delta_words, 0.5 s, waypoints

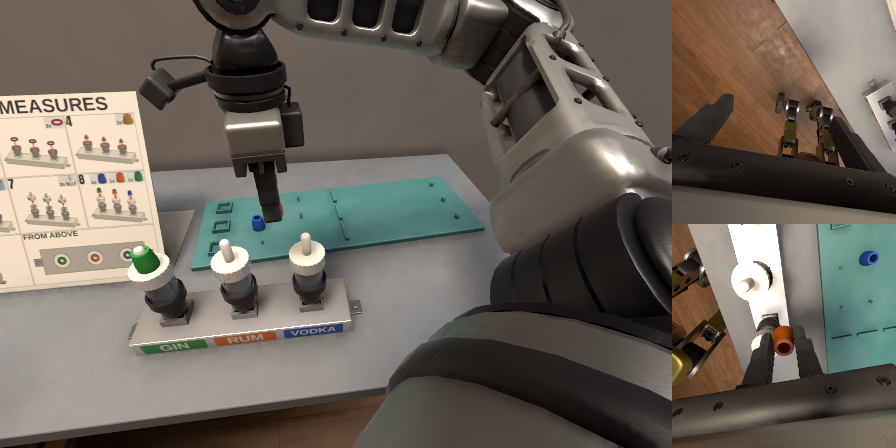R -79 214 287, 1 100 0, -21 0 98, 23. L -473 105 10, 0 100 0, 68 0 74, 110. Base. Head -47 41. Camera 1284, 0 65 76, 100 0 0

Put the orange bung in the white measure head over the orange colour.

R left 52 near 39 tipaway 0 close 3 L right 0 B500500500
